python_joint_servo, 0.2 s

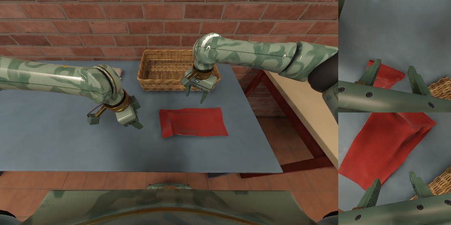R joints 99 29 -94 96 122 -103 -45, 507 -116 113, -1 0 -100, 59 81 -1, 63. L joints 107 45 -106 133 103 -82 49, 391 128 112, 12 -16 -98, 90 43 4, 60. Torso joints 274. Base. Head 0 56. Camera 164 0 497, 56 0 -83, 0 -100 0
right.servo_j([1.733, 0.507, -1.649, 1.673, 2.125, -1.805, -0.784])
right.gripper.move(0.063)
left.servo_j([1.875, 0.779, -1.848, 2.316, 1.797, -1.437, 0.848])
left.gripper.move(0.060)
torso.move(0.274)
base.move(0.000, 0.000, 0.000)
head.move(0.001, 0.978)

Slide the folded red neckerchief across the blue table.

right.servo_j([1.708, 0.459, -1.626, 1.644, 2.108, -1.824, -0.911])
right.gripper.move(0.065)
left.servo_j([1.861, 0.739, -1.853, 2.353, 1.719, -1.419, 1.006])
left.gripper.move(0.061)
